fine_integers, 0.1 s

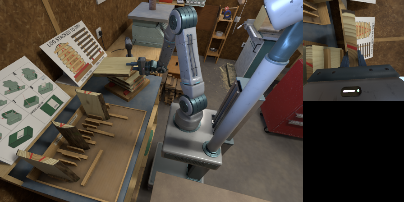R 494 -234 280, 99 8 -11, 11 1 99, 22. Base. Camera 160 547 844, 14 -67 -73, -97 -23 2
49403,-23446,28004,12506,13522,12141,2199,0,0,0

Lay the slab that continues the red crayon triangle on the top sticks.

48827,-26637,25741,12861,11846,11374,34,-6,0,1
